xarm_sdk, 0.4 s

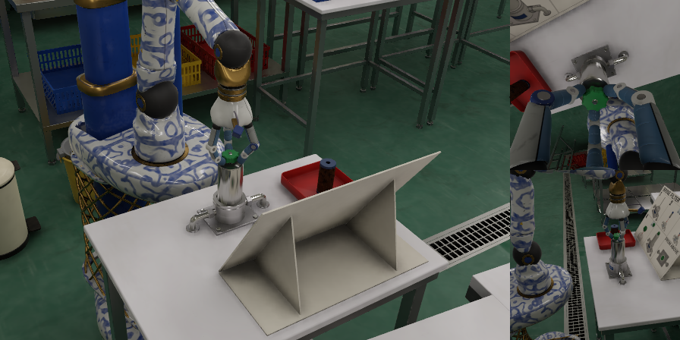R 423 -82 171, -1 0 -100, -91 -41 1, 32, tips 0 -25 145, 20 11 146, -21 11 146. Camera 1206 -857 887, -56 61 -56, 72 69 4
arm.set_servo_cartesian([423.1, -82.0, 171.3, 179.7, 0.1, -66.0])
arm.set_gripper_position(190)
arm.move_thumb(0.0, -24.8, 145.2)
arm.move_index(20.1, 11.2, 145.6)
arm.move_middle(-21.1, 11.4, 145.6)

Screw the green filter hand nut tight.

arm.set_servo_cartesian([423.1, -82.0, 172.1, 179.8, 0.1, -82.0])
arm.set_gripper_position(217)
arm.move_thumb(0.0, -27.8, 145.7)
arm.move_index(22.7, 12.4, 146.3)
arm.move_middle(-22.5, 11.9, 146.0)
